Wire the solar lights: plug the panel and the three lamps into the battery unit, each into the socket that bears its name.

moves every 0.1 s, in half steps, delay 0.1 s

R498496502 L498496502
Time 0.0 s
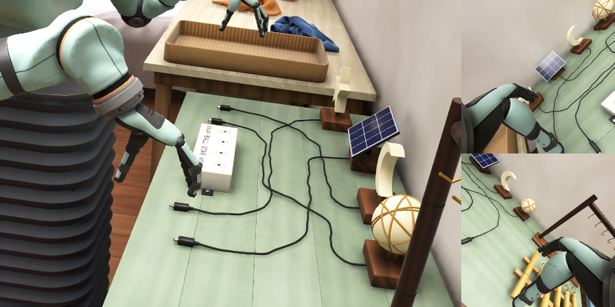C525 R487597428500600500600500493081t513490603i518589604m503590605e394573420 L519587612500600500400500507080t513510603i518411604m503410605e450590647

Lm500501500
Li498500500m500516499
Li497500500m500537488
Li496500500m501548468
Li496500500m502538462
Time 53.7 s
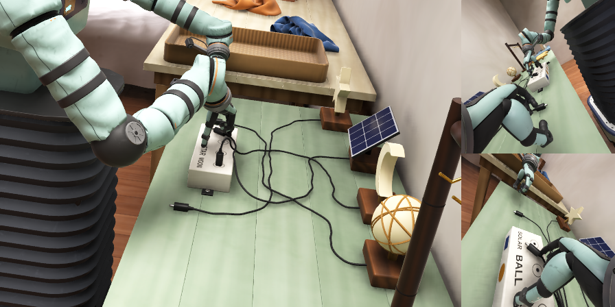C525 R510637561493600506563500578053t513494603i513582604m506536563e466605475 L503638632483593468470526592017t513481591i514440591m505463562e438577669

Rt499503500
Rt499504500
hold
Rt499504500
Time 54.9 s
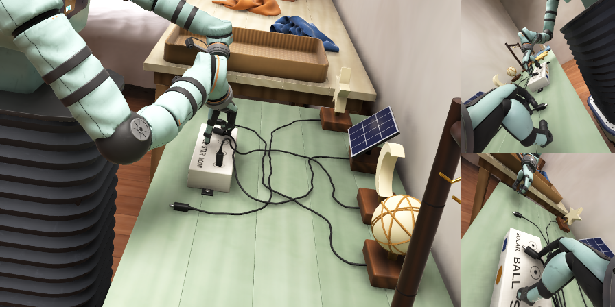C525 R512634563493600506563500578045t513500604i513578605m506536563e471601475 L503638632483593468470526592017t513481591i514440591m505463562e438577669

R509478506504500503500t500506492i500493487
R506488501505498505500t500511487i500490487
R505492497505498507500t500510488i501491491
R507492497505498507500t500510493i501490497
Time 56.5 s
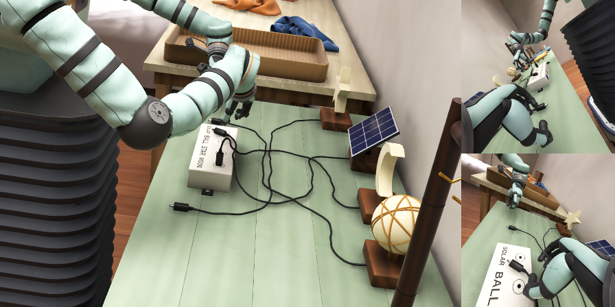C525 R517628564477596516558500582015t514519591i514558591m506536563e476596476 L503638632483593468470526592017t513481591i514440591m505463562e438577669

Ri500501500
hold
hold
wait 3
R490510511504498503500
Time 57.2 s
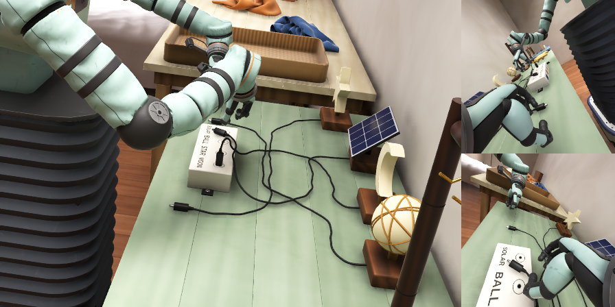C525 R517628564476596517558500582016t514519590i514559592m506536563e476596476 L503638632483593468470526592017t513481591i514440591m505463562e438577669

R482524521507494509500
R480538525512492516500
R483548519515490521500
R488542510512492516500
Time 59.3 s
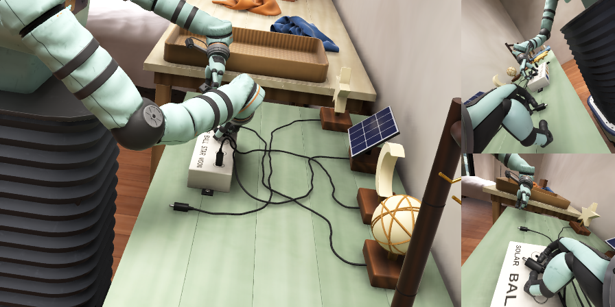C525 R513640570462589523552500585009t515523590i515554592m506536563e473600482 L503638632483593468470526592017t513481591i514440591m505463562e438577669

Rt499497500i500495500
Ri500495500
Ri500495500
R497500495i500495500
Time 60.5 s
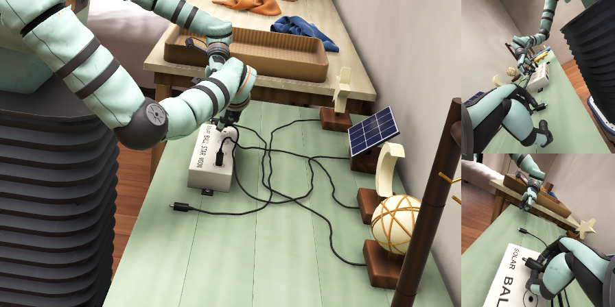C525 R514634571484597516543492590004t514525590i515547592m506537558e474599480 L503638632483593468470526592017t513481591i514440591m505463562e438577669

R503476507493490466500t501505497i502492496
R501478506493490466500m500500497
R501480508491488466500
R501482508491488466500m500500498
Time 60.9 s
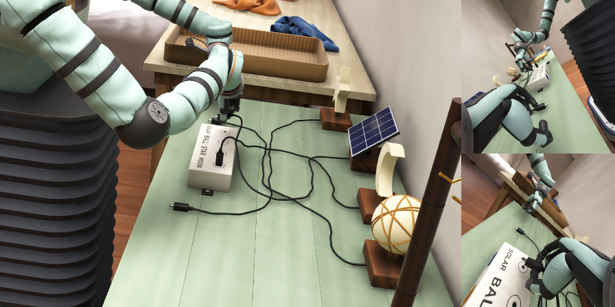C525 R516629573511599509531487594004t515525590i517548592m506537554e475598480 L503638632483593468470526592017t513481591i514440591m505463562e438577669

R499484506493488466500
R499486506493488466500
R499488506494490465500m500501499
R497490506494490465500
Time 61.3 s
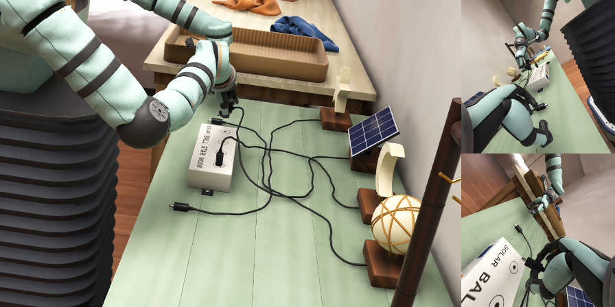C525 R517627574533594507521485597004t515525590i517548592m506537553e474598480 L503638632483593468470526592017t513481591i514440591m505463562e438577669

R497492506491488466500
R497494506491488466500
R497496504493488466500
R495498503493490466500
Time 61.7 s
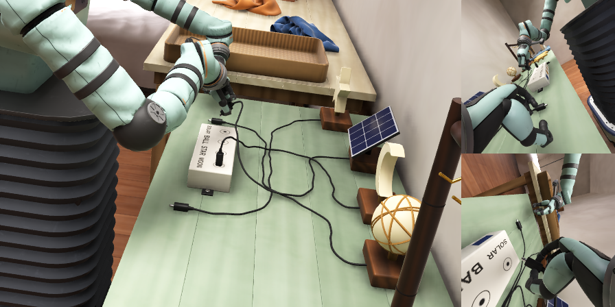C525 R517626576558581506507488599005t515525590i517548592m506538553e473600480 L503638632483593468470526592017t513481591i514440591m505463562e438577669

R495500503493490466500
R495502503494488465500
R494504501492488464500
R494504499491488466500
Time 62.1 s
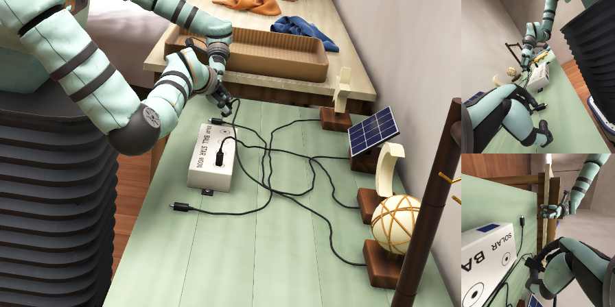C525 R517626576577563508496493600005t515525590i517548592m506538553e471602479 L503638632483593468470526592017t513481591i514440591m505463562e438577669

R496504499493490466500
R496504499495490469500
R494504499494490475500
R496504497495494481500
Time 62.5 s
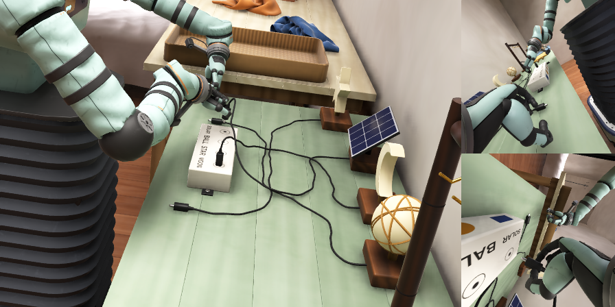C525 R517627577588546512488499599005t515525590i517548592m506538553e469603477 L503638632483593468470526592017t513481591i514440591m505463562e438577669

R498504498498496488500
R498502500499498494500
Rt502505498
hold
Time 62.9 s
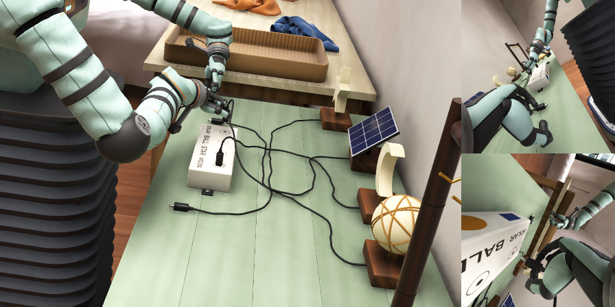C525 R517628577590542512486500599005t515525590i517548592m506538553e468604477 L503638632483593468470526592017t513481591i514440591m505463562e438577669

hold
hold
hold
hold
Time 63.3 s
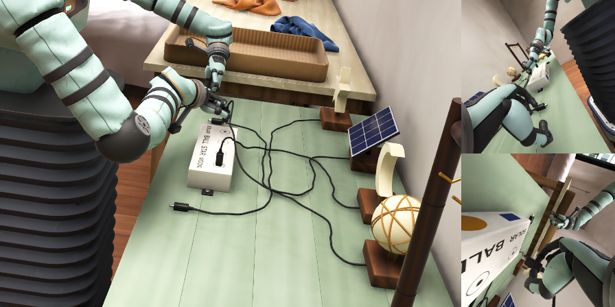C525 R517628577590542512486500599005t517525591i517548592m506538553e468604477 L503638632483593468470526592017t513481591i514440591m505463562e438577669

R500502498503500494500
R501508496508500491500
R498514498505500493500
R496516497
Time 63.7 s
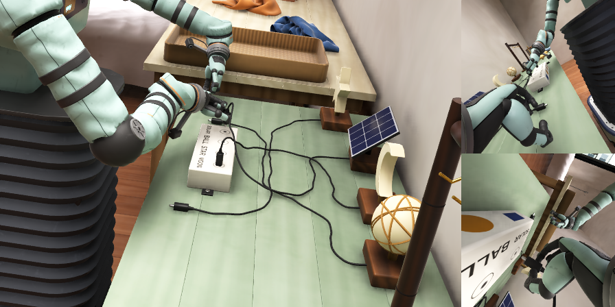C525 R517631577592538513487498599005t517525591i517548592m506538553e465607477 L503638632483593468470526592017t513481591i514440591m505463562e438577669

R498516500
R498514500
hold
Ri500491494
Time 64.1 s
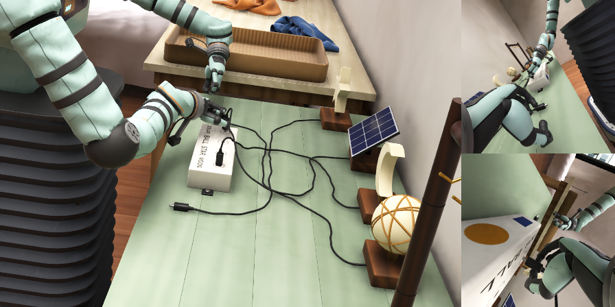C525 R517633577592538513486498599005t516525590i517548592m506538553e463608477 L503638632483593468470526592017t513481591i514440591m505463562e438577669

Rt501507497i500489494
Rt501509496i501488493
Rt502510495i502487492
R500502498t502516492i501482487
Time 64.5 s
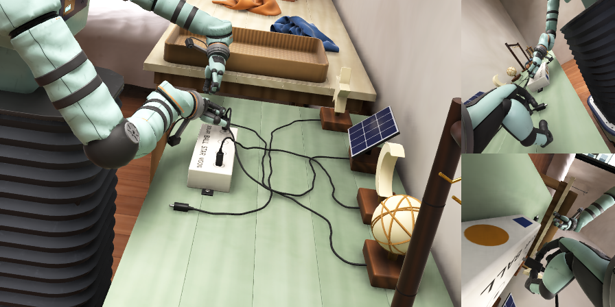C525 R517633577592538513486498599004t515526590i516547592m506538553e463608478 L503638632483593468470526592017t513481591i514440591m505463562e439577669

R500502498t503521488i504479483
R500502498t503521488i505480484
Rt504522487i505480485
R494502499
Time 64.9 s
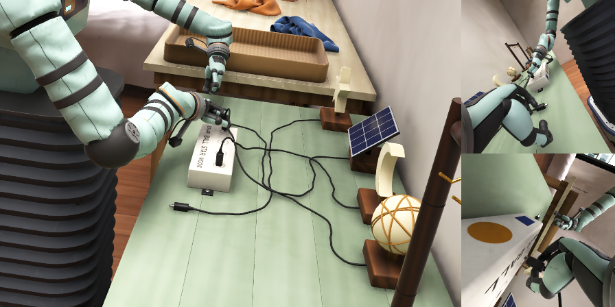C525 R518634577592538513487498599000t515528589i516543590m506538551e463608478 L503638632483593468470526592017t513481591i514440591m505463562e439577669

Rt504522487
Rt504523486i505480484
hold
Rt504523484i505480482
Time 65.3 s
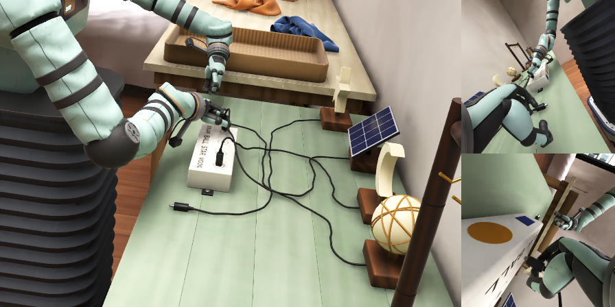C525 R518634577592537513487498599000t515529590i516541591m506538551e463608478 L503638632483593468470526592017t513481591i514440591m505463562e438577669

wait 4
R494500497t503515491i503487490m500500501
Rt500503499i500497499
R492498497t500499500i500501500
R490498496t500498500i500501500
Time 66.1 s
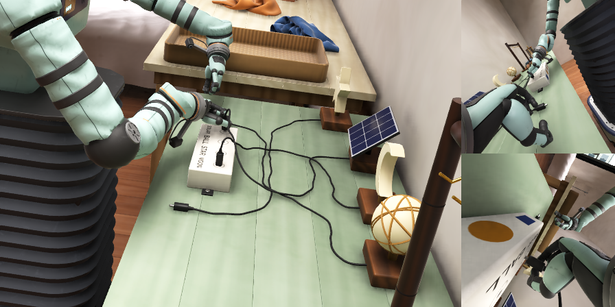C525 R518634577592538513486498599000t515528591i516542592m506539551e463608478 L503638632483593468470526592017t513481591i514440591m505463562e438577669

R492496497t501498499i500501499
R494492497t501498499i500501499
R496488499t500494500i499510499m500499504
R498484500t500492500i499513498m500497506
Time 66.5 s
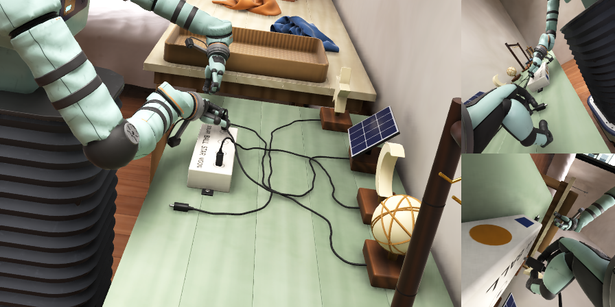C525 R517633576592538513486498599004t515525591i516545592m506538551e463608477 L503638632483593468470526592017t513481591i514440591m505463562e438577669

R498482500t500495500i499511499m500497508
R498482498t500500499i500504500m499499507
R498488498t500504500
R498494498t500505500m500501503
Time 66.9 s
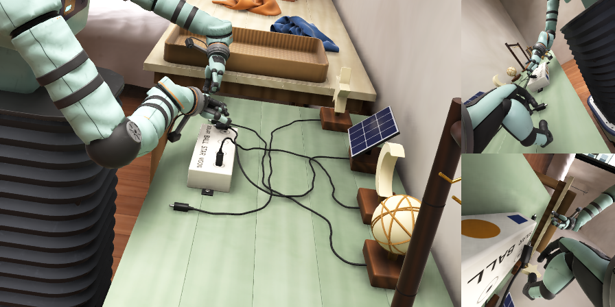C525 R517630577592538513486498599012t515521590i515556591m505536560e464607477 L503638632483593468470526592017t513481591i514440591m505463562e438577669

Ri500499500m500501502
hold
hold
hold
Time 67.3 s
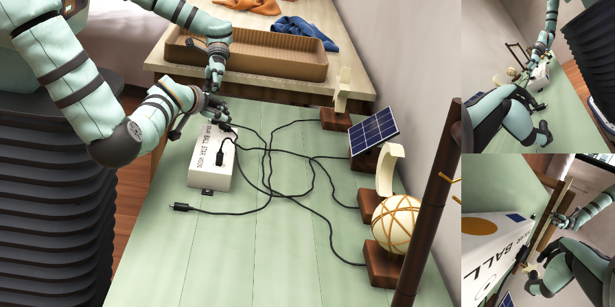C525 R517630577592538513486498599009t515524591i515555592m505537562e464607477 L503638632483593468470526592017t513481591i514440591m505463562e438577669

hold
hold
R498480498501502504500t499498500i499502500
R498460498504504511500t499495500i499504500
R500454498507508519500
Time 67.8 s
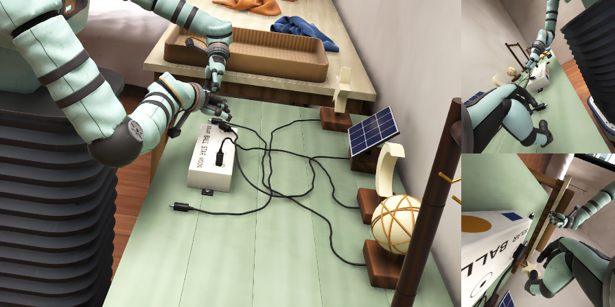C525 R517626576590541513488496599011t514523591i514557592m505537562e466606476 L503638632483593468470526592017t513481591i514440591m505463562e438577669

R503458496510512528500
R501462496509516530500
R501466496509516532500
R503472496511516532500e510494516
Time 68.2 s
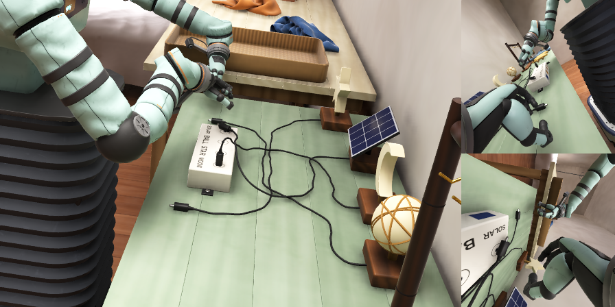C525 R518618576578563506502487599016t514519591i514559592m505537562e468604479 L503638632483593468470526592017t513481591i514440591m505463562e438577669

R505476495511516532500
R503478492509516532500
R503482492509516532500
R505488493511516532500
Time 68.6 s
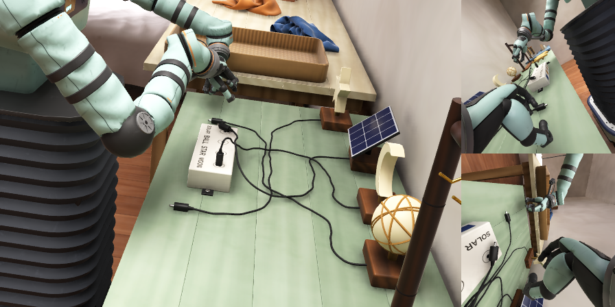C525 R518615574560580503518483597016t514519591i514559592m505537562e469604483 L503638632483593468470526592017t513481591i514440591m505463562e438577669

R503492494511514532500e515488510
R503494494509514532500e531474499
R505498493509516532500e538464492
R506502491509516534500e539460486
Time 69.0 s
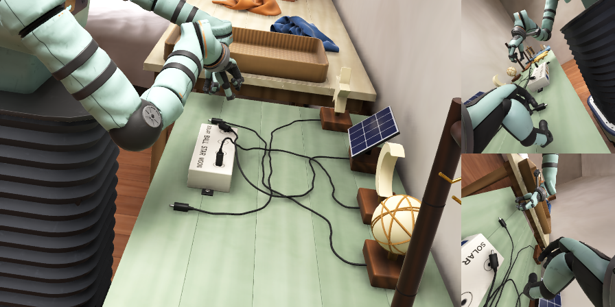C525 R519616574542591503532482593016t514519591i514559592m505537562e474599483 L503638632483593468470526592017t513481591i514440591m505463562e438577669

R505502493509514534500e528470492
R505506493511514532500e519480497
R503510492511514532500e519478493
R503512492509514534500e515484494
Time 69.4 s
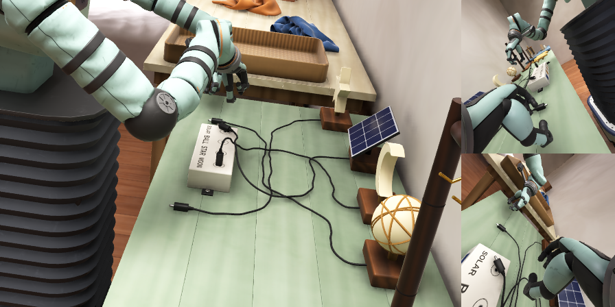C525 R520618572515599507547487587016t514519591i514559592m505537562e479594481 L503638632483593468470526592017t513481591i514440591m505463562e438577669

R503514494509516534500e506494503
R503516494511516532500
R501518494511514532500
R501520494509512530500
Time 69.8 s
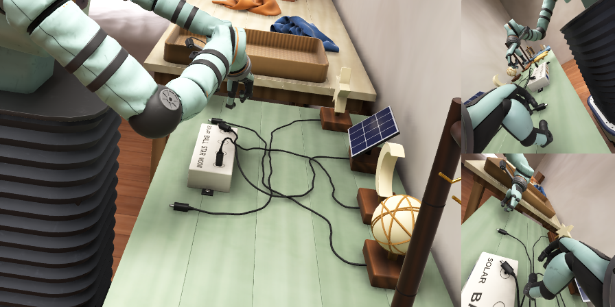C525 R520623572491599513559495580016t514519591i514559592m505537562e479593481 L503638632483593468470526592017t513481591i514440591m505463562e438577669

R501520496508512526500
R500520498505508519500
R498520498504504513500
R498512498
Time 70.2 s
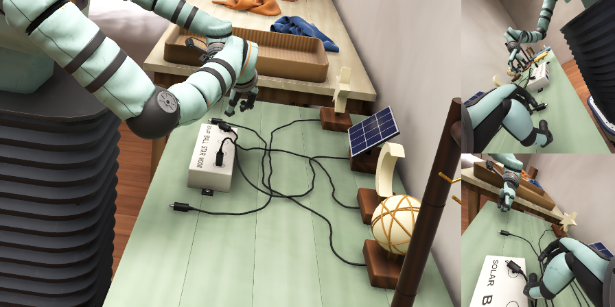C525 R520628572479596518564500577016t514519591i514559592m505537562e478595482 L503638632483593468470526592017t513481591i514440591m505463562e438577669

hold
hold
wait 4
R490506509504500503500i500501500
R483516517505500507500
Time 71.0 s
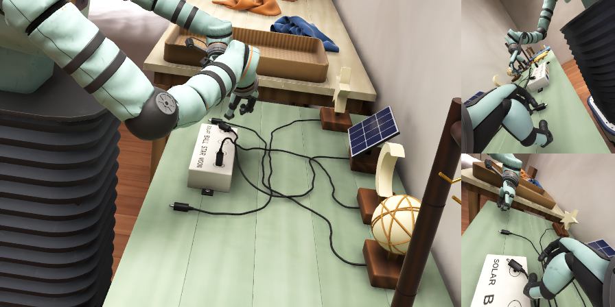C525 R520628572479596518564500577016t514519591i514559592m505537562e478595483 L503638632483593468470526592017t513481591i514440591m505463562e438577669

R480524521510500512500
R482532521514500514500
R488534514514500514500
R493532505510498514500
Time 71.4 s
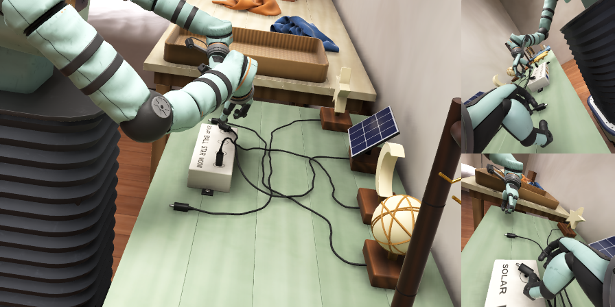C525 R516635577469592525564500577016t514519591i514560592m505537562e474598486 L503638632483593468470526592017t513481591i514440591m505463562e438577669

R496524501507498507500
R496516499
hold
hold
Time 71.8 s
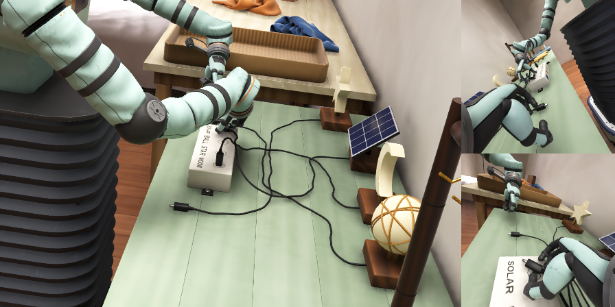C525 R515640578465589529563500578016t514519591i514560592m505537562e473600487 L503638632483593468470526592017t513481591i514440591m505463562e438577669

hold
hold
hold
R498498498
hold
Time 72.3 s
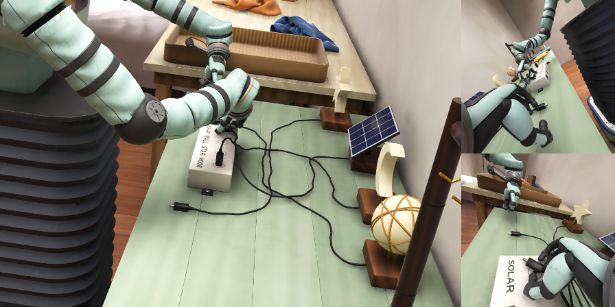C525 R515640578465589529563500578016t514519591i514560592m505537562e473600487 L503638632483593468470526592017t513481591i514440591m505463562e438577669

hold
Rt500503500i500497500
Rt501505500i501495500
hold
Ri501495500
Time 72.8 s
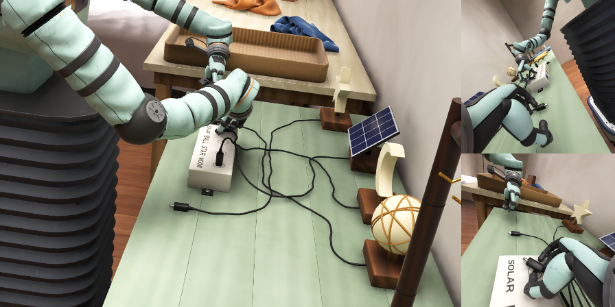C525 R515640577465589529563500578012t514522591i514557592m505537562e473600487 L503638632483593468470526592017t513481591i514440591m505463562e438577669

Ri500495500
Rt500501500i500495500
Rt500502500i500495500
Rt500503500i501495500
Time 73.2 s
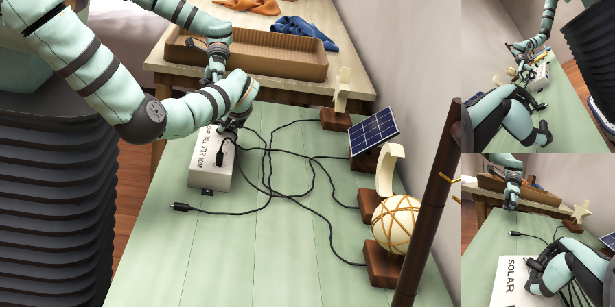C525 R515640578465589529563500578007t515525591i515552592m505537562e473600487 L503638632483593468470526592017t513481591i514440591m505463562e438577669

Rt500501499i500498499
Rt501507496i502493495m500500498
Rt501512493i502488492m500500497
Rt502514493i503487492
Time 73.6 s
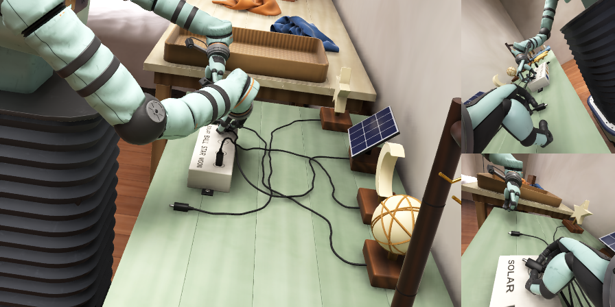C525 R515640577465589529563500578005t515526590i516550591m505537561e473600487 L503638632483593468470526592017t513481591i514440591m505463562e438577669

Rt502514494i503486493m500500497
Rm500500497
hold
Ri503487492m500500497
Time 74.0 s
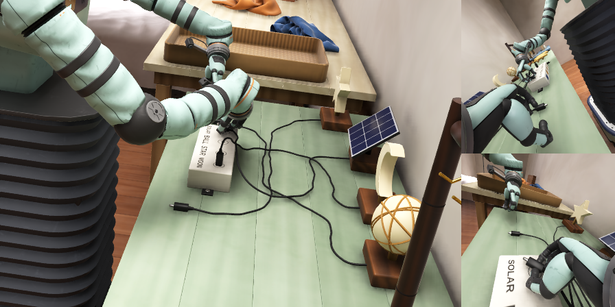C525 R515640577465589529563500578003t515527590i515549591m505537557e473600487 L503638632483593468470526592017t513481591i514440591m505463562e438577669

hold
hold
Rt501514493m500500498
R498494500
R498488498
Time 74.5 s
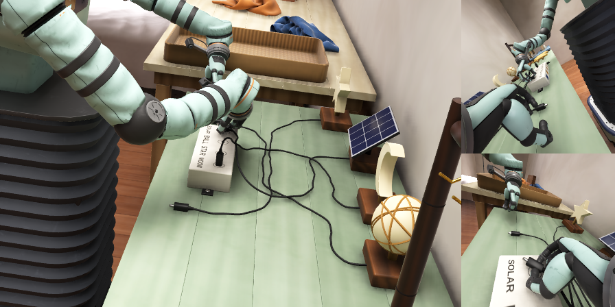C525 R515640578465589529563500578003t515527590i515549591m505537554e473600487 L503638632483593468470526592017t513481591i514440591m505463562e438577669

R498482498499498496500
R498476498495494483500m500501499
R498472500490490472500
R500470500489486468500
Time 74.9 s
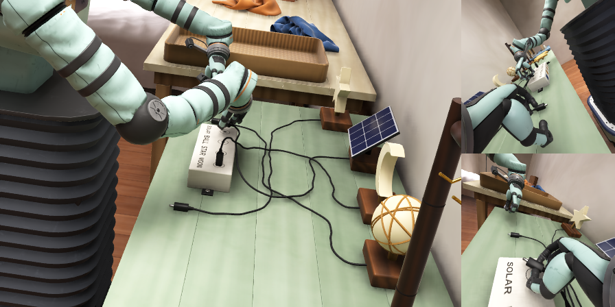C525 R516635577477595522558495581003t514527590i515549591m505538553e474599486 L503638632483593468470526592017t513481591i514440591m505463562e438577669

R498472498489486466500
R498476498491486466500
R498478498491486466500
R498478498489486466500
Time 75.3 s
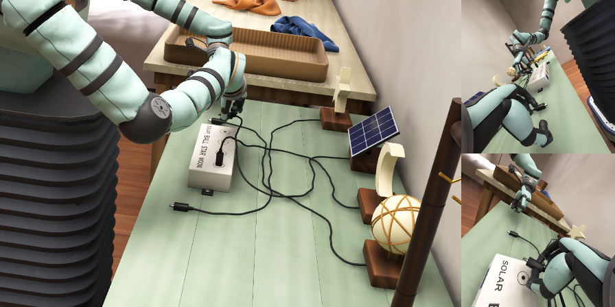C525 R517631577501599514546487588003t514527590i515549591m505538553e475598484 L503638632483593468470526592017t513481591i514440591m505463562e438577669

R498478500489488468500
R498482500489488468500
R498486498491486466500
R496488497491486466500
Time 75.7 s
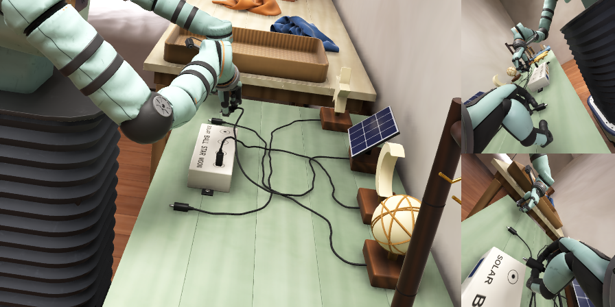C525 R517628577522597509535484592003t514527590i515549591m505538553e476597483 L503638632483593468470526592017t513481591i514440591m505463562e438577669

R496488497489486466500
R496490499489486466500
R496492499489488468500
R494494497489488468500
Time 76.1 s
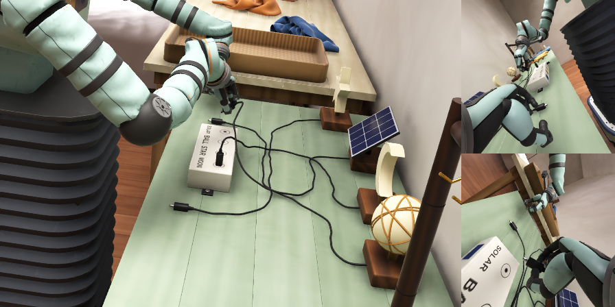C525 R518626577548588505520484597003t514527590i515549591m505538553e475597481 L503638632483593468470526592017t513481591i514440591m505463562e438577669

R494496497489486466500
R494498499491486466500
R494500499491486466500
R494500499489486466500
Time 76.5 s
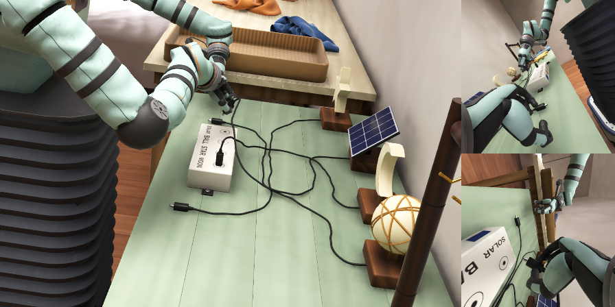C525 R518626577566575505507487599003t514527590i515549591m505538553e474598479 L503638632483593468470526592017t513481591i514440591m505463562e438577669

R494502499489488466500
R494504499491488468500
R494506497491486468500t502513494
R496506497491488470500
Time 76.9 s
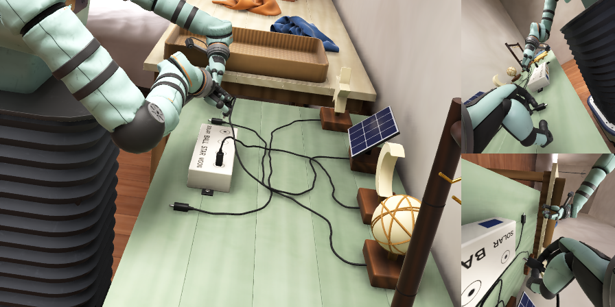C525 R517627577584554508493495600003t515527590i515549591m505538553e473600478 L503638632483593468470526592017t513481591i514440591m505463562e438577669

R496504497492490472500
R496504499493492481500
R496504499496496487500
R496502499499498494500
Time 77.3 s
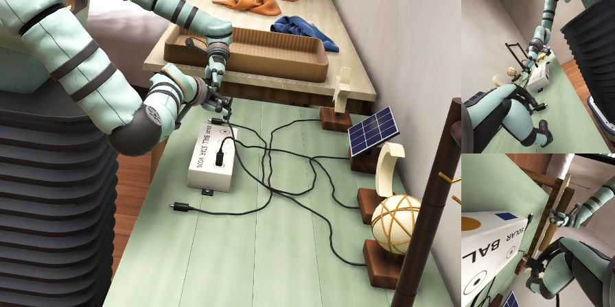C525 R517628577590543510489500599003t515527590i515549591m505538553e472601477 L503638632483593468470526592017t513481591i514440591m505463562e438577669

hold
hold
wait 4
R500504498505500495500
R503514496508500489500
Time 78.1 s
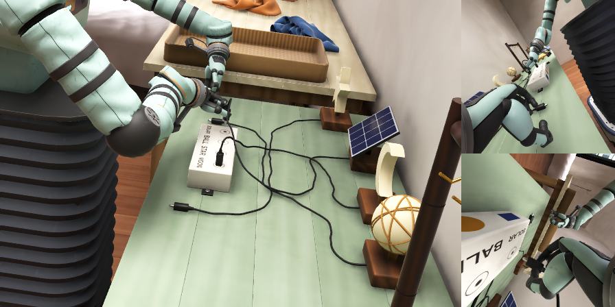C525 R517628577590541511488499599003t515527590i515549591m505538553e471602477 L503638632483593468470526592017t513481591i514440591m505463562e438577669

R501518496506500491500
R496518497
R496514499
R498512500
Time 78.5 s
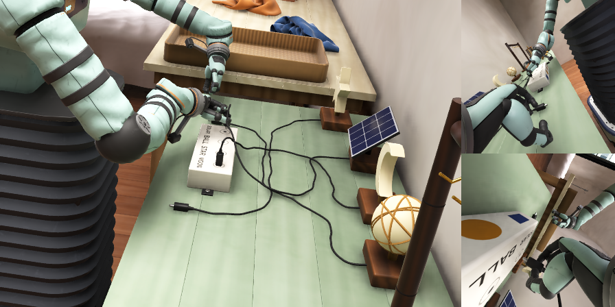C525 R517633577592537512488497599003t515527590i515549591m505538553e467605477 L503638632483593468470526592017t513481591i514440591m505463562e438577669

R498508498
hold
hold
R500500498
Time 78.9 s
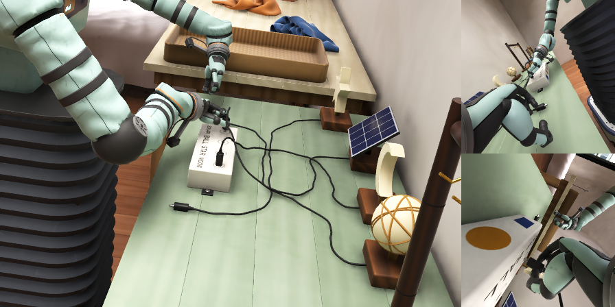C525 R517634577592537512488497599003t514527589i515549591m505538553e467605477 L503638632483593468470526592017t513481591i514440591m505463562e438577669

hold
Rt503513495i503486491
hold
hold
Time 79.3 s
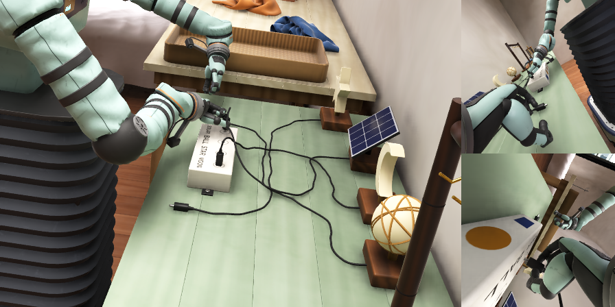C525 R517634577592537512488497599003t514527590i515549591m505538553e467605477 L503638632483593468470526592017t513481591i514440591m505463562e439577669

hold
hold
Rt504519490i505481486
R499500496t504521488i505480484
Rt504522488i505479484
